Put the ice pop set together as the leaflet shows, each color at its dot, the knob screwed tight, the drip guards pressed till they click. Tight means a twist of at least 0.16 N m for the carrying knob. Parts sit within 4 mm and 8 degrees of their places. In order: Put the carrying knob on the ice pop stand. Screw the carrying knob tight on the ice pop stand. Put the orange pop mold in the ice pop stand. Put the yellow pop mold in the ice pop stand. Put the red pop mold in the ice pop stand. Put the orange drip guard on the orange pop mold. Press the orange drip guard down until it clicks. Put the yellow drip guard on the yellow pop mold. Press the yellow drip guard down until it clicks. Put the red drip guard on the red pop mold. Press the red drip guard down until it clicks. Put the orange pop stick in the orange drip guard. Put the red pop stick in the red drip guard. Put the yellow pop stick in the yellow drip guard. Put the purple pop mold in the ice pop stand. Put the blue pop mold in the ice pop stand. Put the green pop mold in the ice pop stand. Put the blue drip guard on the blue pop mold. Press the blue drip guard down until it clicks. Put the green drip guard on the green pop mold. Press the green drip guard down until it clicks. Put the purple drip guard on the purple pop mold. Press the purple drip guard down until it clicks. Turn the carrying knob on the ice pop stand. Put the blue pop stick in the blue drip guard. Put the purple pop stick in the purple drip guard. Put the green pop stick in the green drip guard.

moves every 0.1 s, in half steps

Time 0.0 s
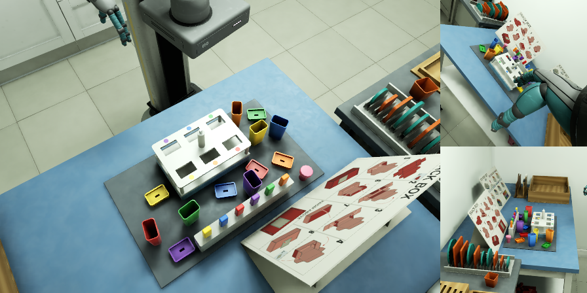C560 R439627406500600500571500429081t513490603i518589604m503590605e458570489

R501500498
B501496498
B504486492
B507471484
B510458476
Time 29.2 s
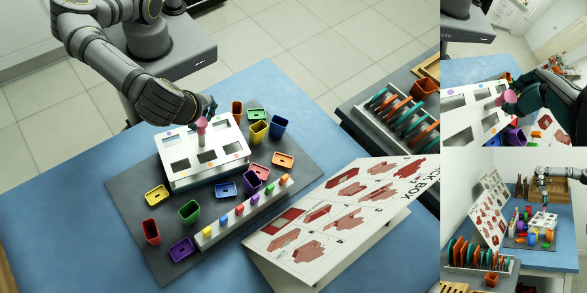C560 R492645350500600500563500578026t513521604i519560605m503559605e427604386

R500500500500624500500m500491497
R501500498500636500500t503524491i498484495
R501500498501640498500t503527489i498482494m500489496
R501500498501640498500t503529489i499481494
R501500498501640498500i499481494
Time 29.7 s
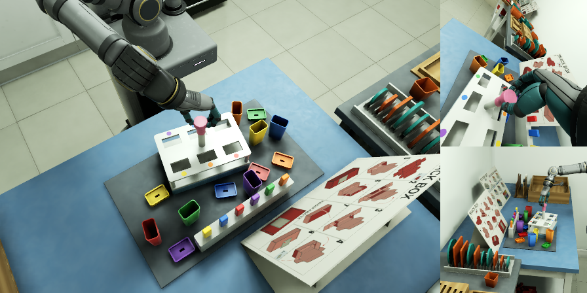C560 R492645350499600500600501500025t513521604i518560605m503559605e414590404

R502498497500640497500
R502498497498640499500t503528489i499482494
R501498496498638499500t502525491i499484495m501491497
R501502496500632500500t502522492i499486496m501492497e656436608
R501506498501624498500t503525491i499484495m501491497
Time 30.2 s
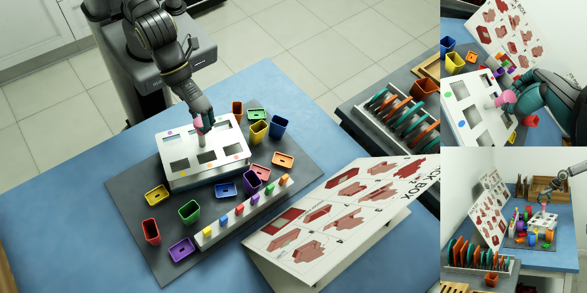C560 R493644350499600500557500418025t513521604i518560605m503559605e437568432

R501508498501622498500t503527489i499482494m501490496
R498504499501624498500t504529488i499481494m501489496
R498502499500630500500t504528489m501488496
R497502498499636502500t504527489
R497502498498640503500
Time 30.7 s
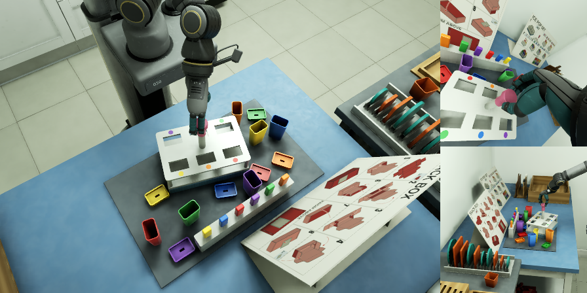C560 R493645349501600501475501403025t513522604i519560605m504559605e455567434

R497502498498642503500
R496502499499642502500
R496502499499642502500
R494502501502642501500
R494502501502640501500
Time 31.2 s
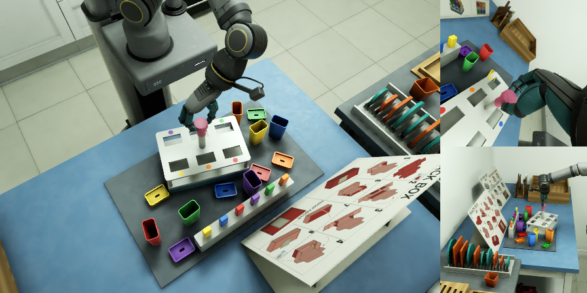C560 R493645349500600499409500458025t513520604i519559605m504558605e479576426

R496502502502610501500
R496502502502566501500t503530488m500492497
hold
R496500502
hold
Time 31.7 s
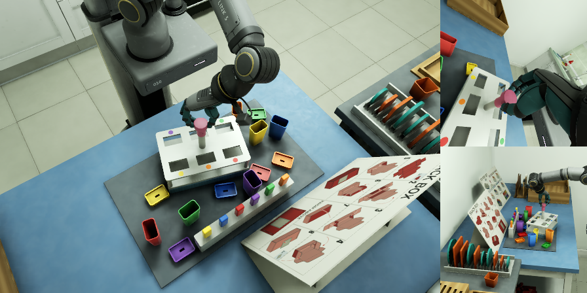C560 R493645349500600500401500514025t513520604i518558605m503557604e486584418

hold
R498500499500500500500
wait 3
R497500500500498500500t503523492i499487496m500494498
R496500502503494500500t501508498i500496499m500498499
R496500502503492500500t500499500i500501500m500501500
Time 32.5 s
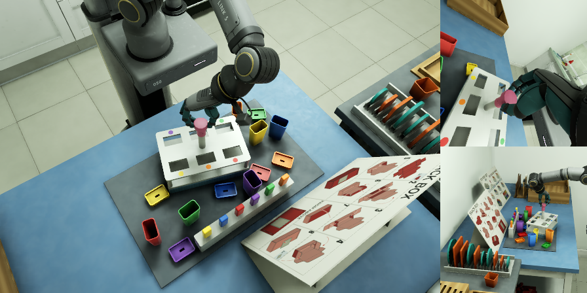C560 R493645349500600500401500513027t513519604i519558605m503558604e486584418

R496500502503484500500t500499500
R497498500500448500500t500499500i500502500m500503500
R499494502500406500500t500499500i500503500m500503500
R500494503500372500500t499495499i500506500m500506500
R500494503500356500500t499495500m500506501
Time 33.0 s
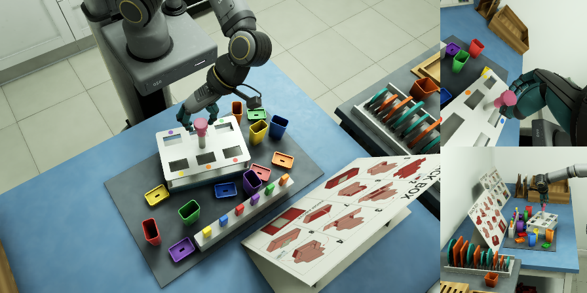C560 R492645349500600500407500464036t513514604i518563605m503562604e481578425

R502496504500350500500
R503498502500348500500t500499501
R503500502501348498500
R503500502501350498500i499501501
R502500504500360497500t500501500
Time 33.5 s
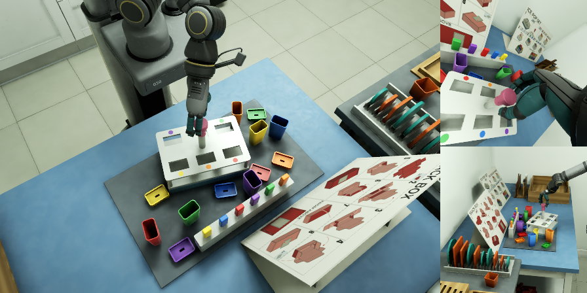C560 R493645350500600502475502403042t513512605i518566605m503566605e455567434

R502498501497372498500e412496507
R498494499497380498500e417504488
R500494497496384499500e400516461
R498498496497384500500
R498502496498374499500
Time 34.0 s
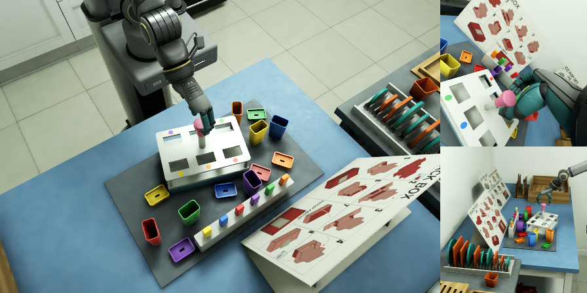C560 R493643350500600500563500422041t513512604i518566606m503566605e436569431

R497508498500364500500
R498512499502354501500
R498510499500350500500
R498508499500350500500
R497506498500350500500t500502500i500497500m500498500
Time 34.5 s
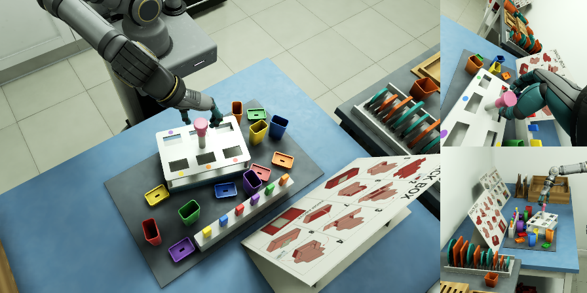C560 R493644350500600500599500511041t513512604i518566606m503566605e414592404

R497506498500350500500t500505500i500494500m500495500
R498504499500352500500
R500502500503384500500t500505500i500494500m500495500
R500500500502426501500t500504500i500493500m500495500
R499498502500462500500t500504500i500493500m500495500
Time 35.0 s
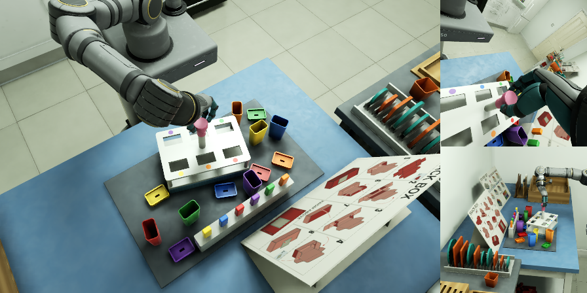C560 R492645350500600501562499578030t513517605i517559606m503560605e427606385

R499496502499482502500t499500500i500498500m500499500
R498498499500490500500t500510498i500493498m501497499
Rt501523493i500485494m501493497
R500498500500498500500t503533488i499479492m501489496
R500498500t503531488
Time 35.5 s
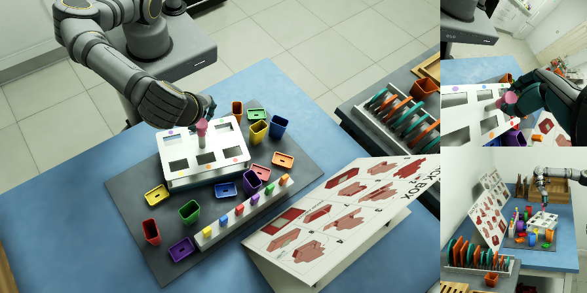C560 R492645350500600501555500583025t513520604i517556605m504558605e429607384

Rt503531488i499479492m500488496
hold
hold
R500498500500544500500
R502500501500586500500
R502500501500622500500
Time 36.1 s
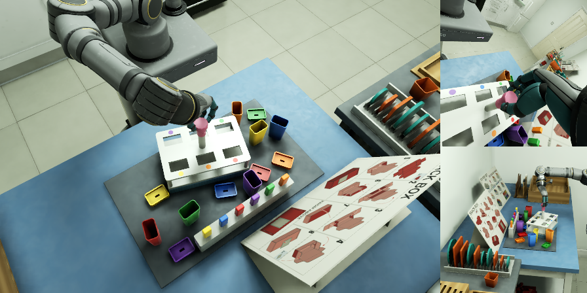C560 R492645350500600500569500572024t513520604i520555605m503558605e425605387

R500500500500634500500
R500500500500640500500
R500500500501642498500
R498500499501642498500
R498498499500642497500
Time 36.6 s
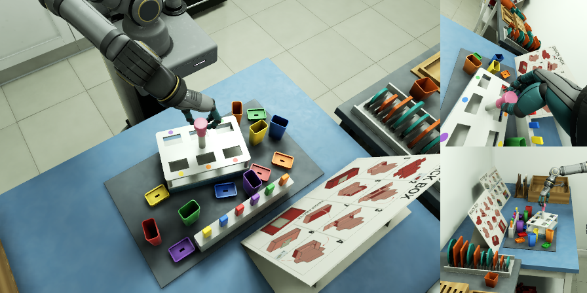C560 R493645350499600500599501487024t513520604i520555605m503559606e414589407

R497498498498642499500
R497498498498640499500m501487495
R498502499500634500500e667416621
R498506499501628498500
R501508498503626500500
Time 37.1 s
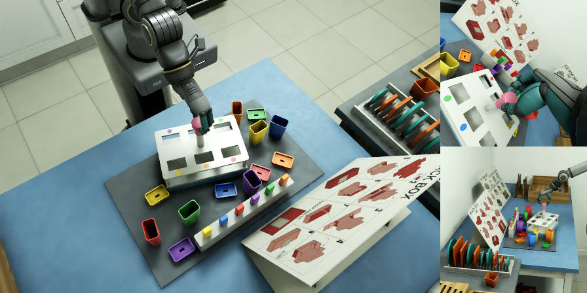C560 R493644350500600500547500412024t512520604i520555605m503559606e439568433

R501504496501630498500
R499502494500636500500
R498502496497640500500
R498502496499642502500t505531488
R498500499499642502500
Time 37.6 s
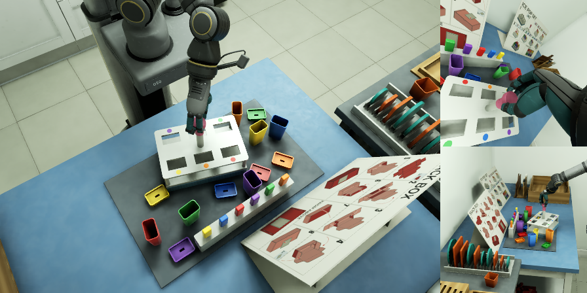C560 R493645349500600501458501409024t513520604i520554605m503558605e460568433

R498500499499642502500
R499502502499640502500
R500502503500640500500
R500502503500638500500
R503502502500612500500
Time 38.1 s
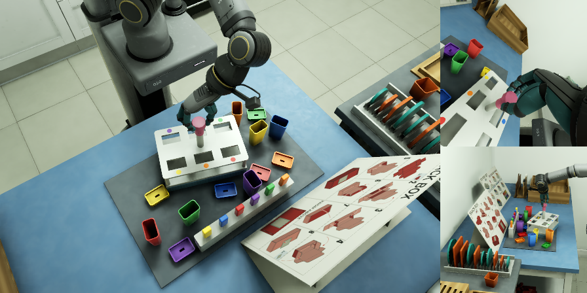C560 R492645349500600500401500484024t513520604i520555605m503558605e483579424

R503502502502570501500
hold
R505502504501510498500t505530488i496479492m501486495
hold
hold
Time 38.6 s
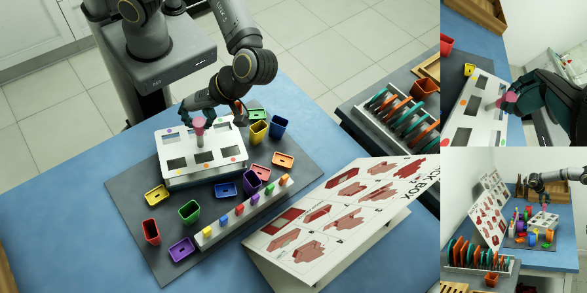C560 R492645349499600500401499515024t516521604i517557606m503558605e487585418

R501500498500500500500
R501500498
Rt499530488m501488495
hold
R501500498500500500500
hold
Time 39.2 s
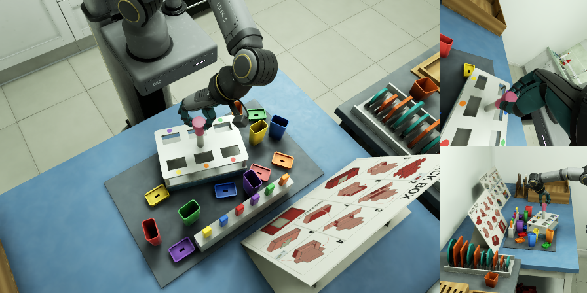C560 R492645349499600500401499516024t517521604i515557606m503557605e487585418

hold
Rt498530488
Rt498527490i501480493m501489496
R503500500501496498500t499513497i501491498m501495499
R506500502500492497500t501500500i500501500m501500500
R508500503501490496500t500499500m500501500
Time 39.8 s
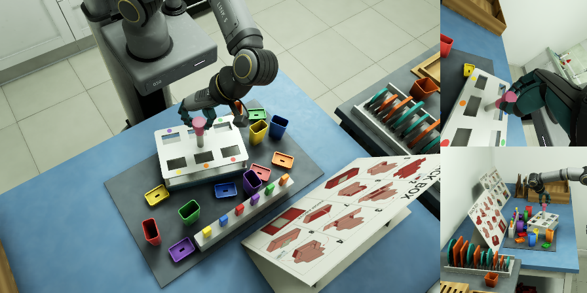C560 R492645349499600500401499515027t517520604i516559606m503559606e487585418

R506500502500488497500t500498500i499501500m500501500
R504500501501458498500t499498500i499501500m500501500
R503500500501416498500t499496500i499502500m500503500
R504498501501378498500t498493500i500507499m501508499
R503498500500356497500t497494500i501507499m501509499
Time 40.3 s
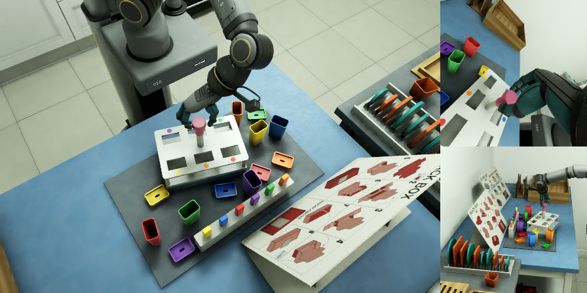C560 R492645349500600501404500470038t516515604i515565606m503565605e482579424

R502498501500350500500i502505499m501504499
R503500502500348500500t498499500i502501500
R505502504500348500500i502499500m500498500
R505502504501348498500t499500500i501498500
R502500504500356497500
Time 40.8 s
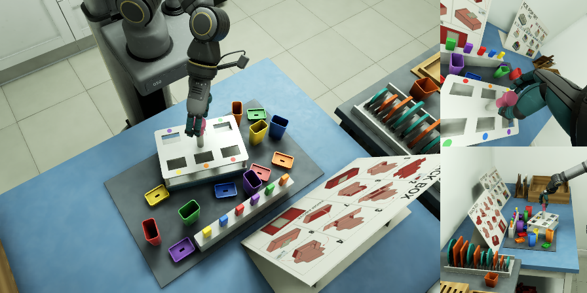C560 R493645350500600502478502402042t513512604i518567605m503567605e457568434

R500498503498368499500e406494513
R498494499497378498500e413502493
R500494497497380498500
R498496496498380499500
R498500496498374499500
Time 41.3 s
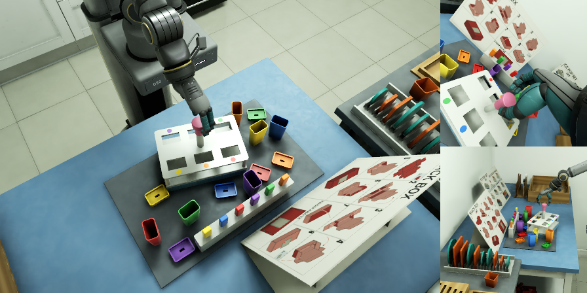C560 R493643350500600500560500420042t513512604i518566605m503567605e437568432

R497506498500364500500
R498510499500356500500
R498512499500350500500
R498510499500348500500
R497508498500348500500
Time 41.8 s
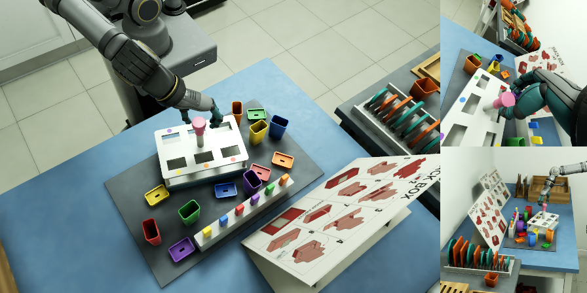C560 R493644350500600500600500497042t513512604i518566605m503567605e414590405

R497506498500350500500t500505500i500495500m500495500
R498504499500350500500
R498502499500376500500i500495500m500495500
R500500500500418500500t500504500i500495500m500495500
R500496500500456500500t499504500i500495500m500495500
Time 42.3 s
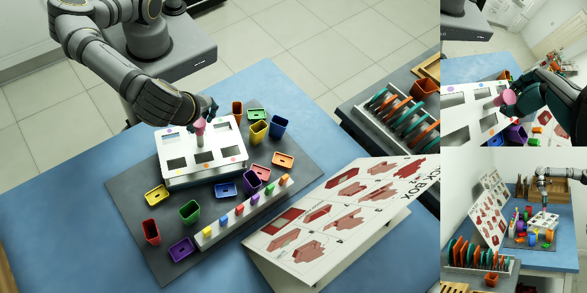C560 R492645350500600500561500579031t513517605i518560605m503560605e427606386

R499496502500478500500t499499500i500495500m500495500
Ri500501500m500495500
R500498500m500495500
Rt500502500i500498500m501500500
Rt501514498i500490498m500497499
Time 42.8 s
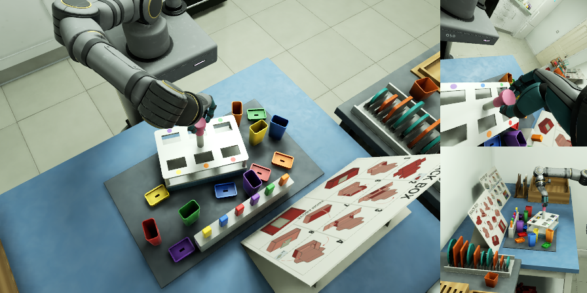C560 R492645350500600500555500583029t513516605i518560606m504556606e429606384

Rt502520495i500486496m500495497
Rt501517496i500488497m500495498
R500500500500510500500t502521494i499485496m500494497
R500500500500548500500t502522493i499484495m501493497
R500500500500588500500t502523493i499483495m501492497
R500500500500620500500
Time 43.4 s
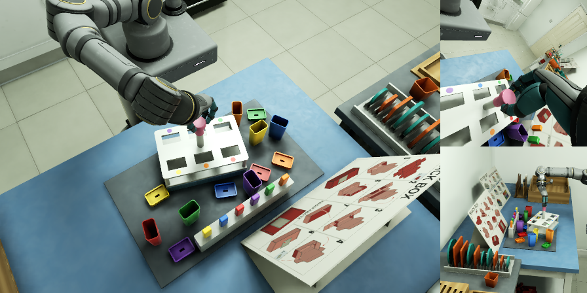C560 R492645350500600500571500571025t512519604i518558605m504555604e424604387

R499500502500634500500t503524492i499483494
R502500501501638498500t504528491i498481494m500491497
R502500501501640498500t505531489i498479493m500490497
R503500502501640498500t506532487i498479492m500489496
R503500502501640498500t507533487m500490496
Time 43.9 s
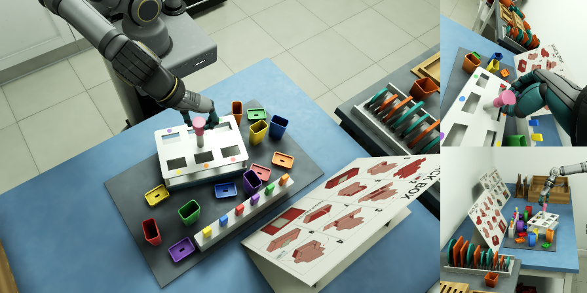C560 R492645350499600500599501485025t510518604i517556605m503554605e414588407

R503498502500640497500
R503498502498640499500
R504500501500632500500e667420621
R503506500500624500500
R502508497501620498500
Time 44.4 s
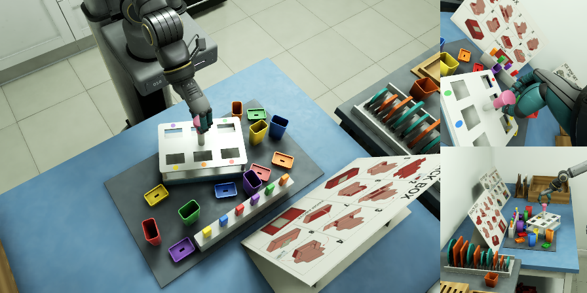C560 R493645350500600500547500412025t509519604i516557605m503555605e440568433

R501506496500624500500
R498500499500500500500e500500500
Rt512533488
Rt515533488
hold
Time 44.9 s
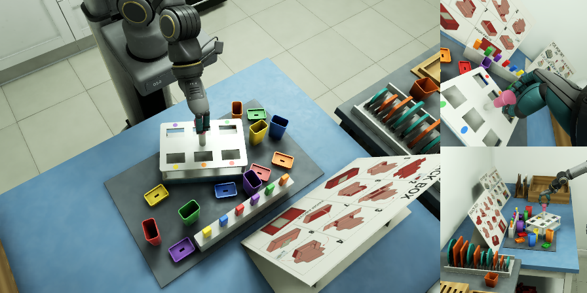C560 R493645350499600501528501404025t511518604i516557605m503554605e445567435

hold
R501500498500500500500
R502500497498510499500
R501500496498520499500
R502500494500528497500
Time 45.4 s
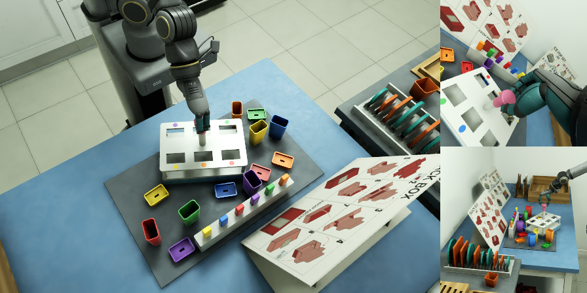C560 R493645350500600500528500404025t512518605i516557605m503554605e444567435

R502500494501530498500
R501500496500532500500
R501500496500532500500
R500500497500494500500
hold
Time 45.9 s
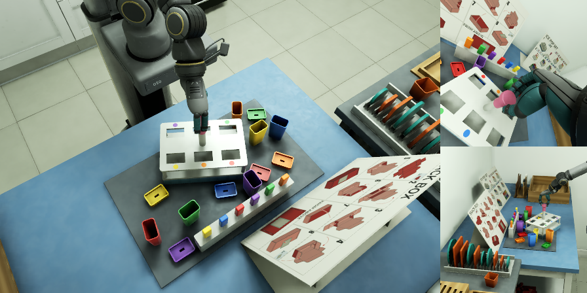C560 R493645350500600501513501401024t509518604i517556605m503554605e447567435

hold
hold
hold
R501502496500510500500
R502502494498520499500
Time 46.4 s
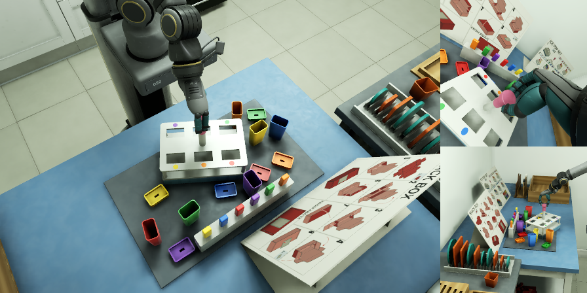C560 R493645350500600501520501402025t510518605i516556605m503554605e446567435

R502502494498528499500
R502502494500532500500
R502502494500534500500t513534486m501491497
R499502494500534500500
R500500497500492500500
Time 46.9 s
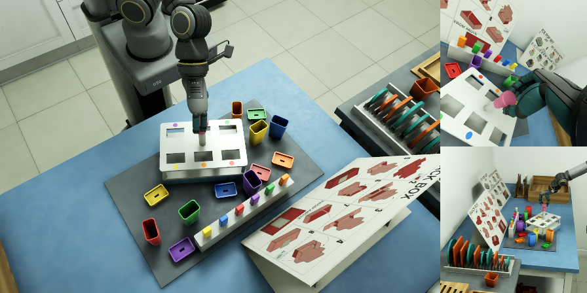C560 R493645350500600500500500400024t506518604i517555605m503554605e449567435

hold
Rt517534486i500481493
hold
hold
hold
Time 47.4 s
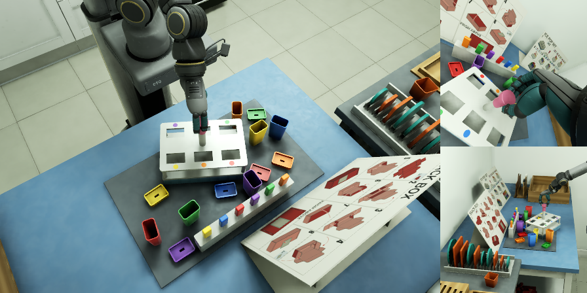C560 R493645350500600500509500400024t510518604i519556605m504554605e448567435

hold
Rt515534485
hold
Rt511523493i498486496m500494498
Rt502506499i499497499m500499499
Rt500499500i500501500m500501500
Rt500499500i500501500m500502500
Rt501499500i500502500m500502500
Rt501499500i500503500m500503500
Rt502496500i500507500m500508500
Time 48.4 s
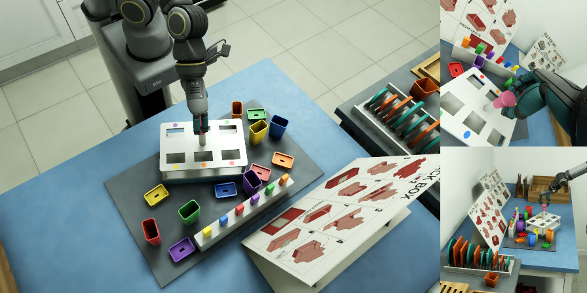C560 R493645350500600500508500400030t509515604i519558605m503556605e448567435

Rt504493500i499510500m500511500
Rt504494500i499507500
Rt503498500i499504500
Rt501501500
hold
hold
Rt500501500
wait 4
R501502498
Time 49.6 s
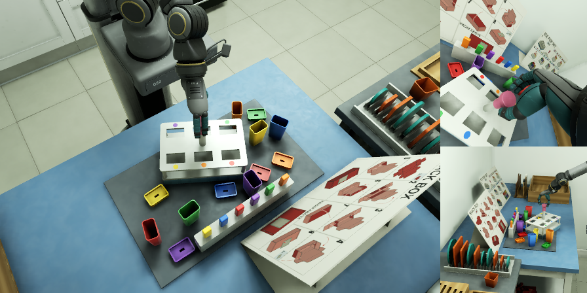C560 R493645350500600500508500400044t513511604i518567605m503567605e448567435

hold
hold
R500500497
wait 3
R500478500t500496500i500504500m500504500
R505456504t500495500i500506500m500506500
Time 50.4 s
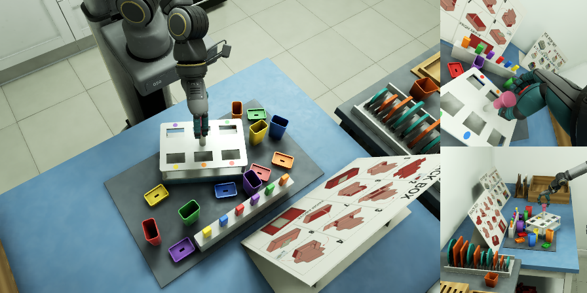C560 R493645350500600500508500400045t513510604i518568605m503568605e448567435

R514448518501502506500t500495500
R531456535499502514500
R550486560499506524500
R569518581498508533500
R581548595497510540500
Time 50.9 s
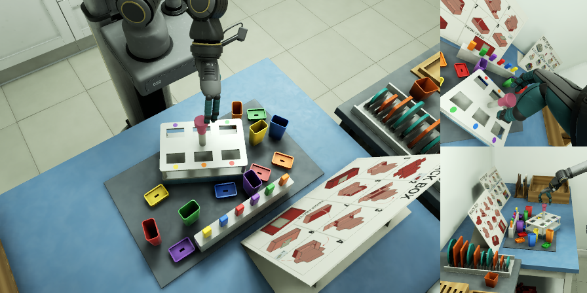C560 R500639358490599500506501400055t513506604i518573605m503573605e448567436

R585568600497510545500
R580584597498510546500
R573594589499510544500
R558600570500508540500
R544600552501508533500
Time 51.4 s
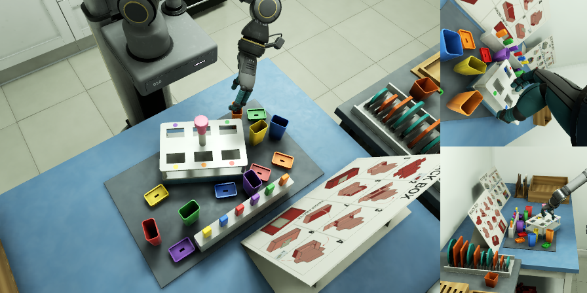C560 R515655377460592501498500400055t513506604i518573605m503573605e473571437

R525586531501506523500
R513568517502502514500e564538508
R504542505
R500520500500500503500
hold
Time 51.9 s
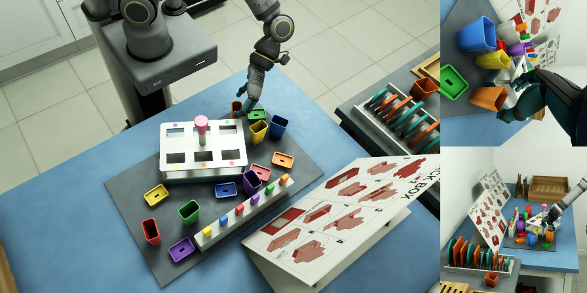C560 R518667381450587502496500400055t513506604i518573605m503573605e485578438

hold
hold
R502492501501486496500t500504500i500497500m500497500
R503486502502470494500t500509500i500492500m500492500
R503482502502450491500t500513500i500488500m500488500
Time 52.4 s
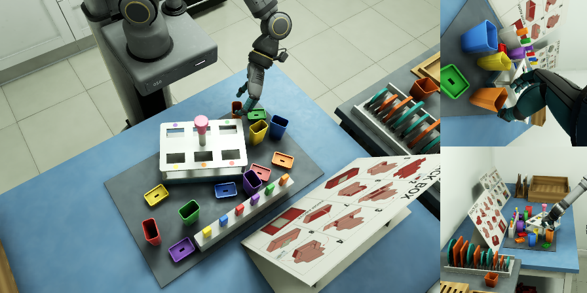C560 R518666381452587498505500400045t513511604i518568605m503569605e484577439

R502484504503438490500t500512500i500488500m500488500
R502486504503430490500t500510500i500488500m500488500
R501488506504428488500t500510500i500494500m500490500
R501492506506426489500t500503500i500494500m500495500
R501494506507426488500t500503500i500496500m500496500
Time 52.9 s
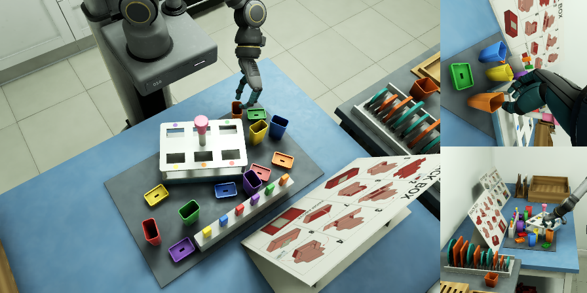C560 R519664381464591479551500414018t513524605i518555606m503554605e468570439

R502500504508426489500t500501499i499497499m500499499
R500504503510426490500t501512496i499492497m500495498
R499508502509426492500t500501500i500499500m501500500
R498508503510426493500t501510497i500493498m500497499
R496508502509436494500t502517493i500488496m500494498
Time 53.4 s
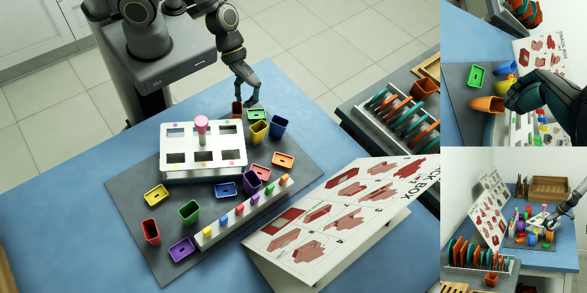C560 R520665382483594471587500451006t513531603i518548604m504551604e456567437

R498506499509444494500t499497501i500502501m500501501
R498506499508452496500t500501500i500500501m500500501
R498508499510452497500t499490504i500507502m500504502
R496510499511444498500
R496510499510448500500
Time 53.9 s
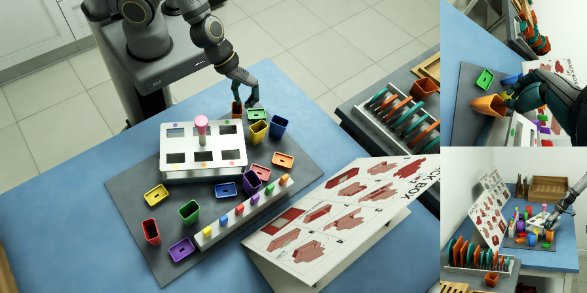C560 R520667382496596473599500485010t513528604i518551605m503551605e455567436

R496508499507464500500
R498504499503482500500
hold
hold
hold
